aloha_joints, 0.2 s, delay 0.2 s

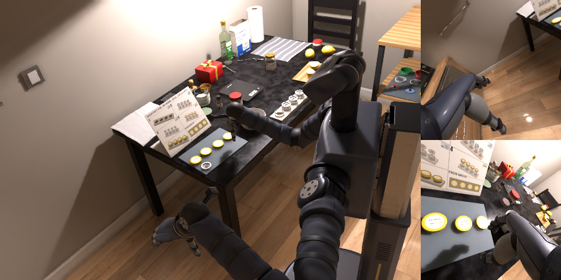R joints 31 20 -12 103 -11 -115 61, 551 -340 840, 0 0 -100, 46 -89 0, 57, tips 15 10 125, 24 82 125, 6 83 125, -9 40 66, -21 39 60. L joints 47 99 -31 122 93 -65 19, 431 399 1029, 0 0 -100, -99 17 0, 96, tips 15 12 123, 21 -106 124, 4 -106 125, -13 -107 122, -28 -104 102. Torso joints 619. Base. Camera -2 894 1875, 38 -69 -61, -92 -37 -15
[0.824, 1.731, -0.541, 2.121, 1.621, -1.140, 0.325, 1.00, 0.015, 0.012, 0.123, 0.021, -0.106, 0.124, 0.004, -0.106, 0.125, -0.013, -0.107, 0.122, -0.028, -0.104, 0.102, 0.533, 0.348, -0.216, 1.803, -0.197, -2.010, 1.057, 0.59, 0.015, 0.010, 0.125, 0.024, 0.082, 0.125, 0.006, 0.083, 0.125, -0.009, 0.040, 0.066, -0.021, 0.039, 0.060, 0.619, 0.000, 0.000, 0.000]

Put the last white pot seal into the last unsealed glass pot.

[0.825, 1.731, -0.540, 2.119, 1.624, -1.141, 0.323, 1.00, 0.015, 0.012, 0.123, 0.021, -0.106, 0.124, 0.004, -0.106, 0.125, -0.013, -0.107, 0.122, -0.028, -0.104, 0.102, 0.670, 0.138, -0.359, 1.548, -0.340, -2.005, 1.220, 0.59, 0.015, 0.010, 0.125, 0.024, 0.082, 0.125, 0.006, 0.083, 0.125, -0.009, 0.040, 0.066, -0.021, 0.039, 0.060, 0.618, 0.000, 0.000, 0.000]
